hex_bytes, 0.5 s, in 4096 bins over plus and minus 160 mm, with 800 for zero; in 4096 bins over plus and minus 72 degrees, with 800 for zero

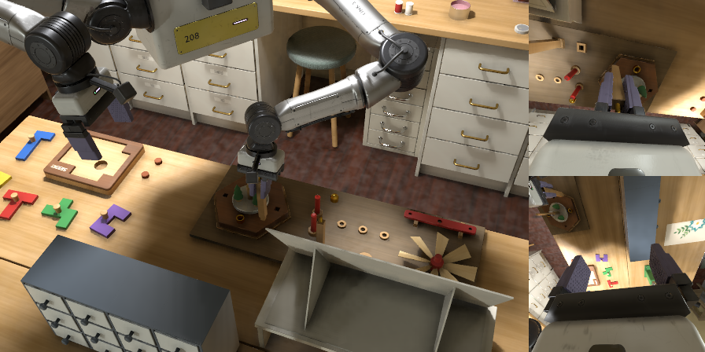R -304 624 722, 19 98 -10, -34 -3 -94, 94. L -62 960 892, -9 97 -23, -93 0 37, 16. Base. Camera 1149, -4 72 70, 100 5 0

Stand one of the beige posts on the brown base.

8008008008008008000006BAD0C6DF7F77F880CE47800800800
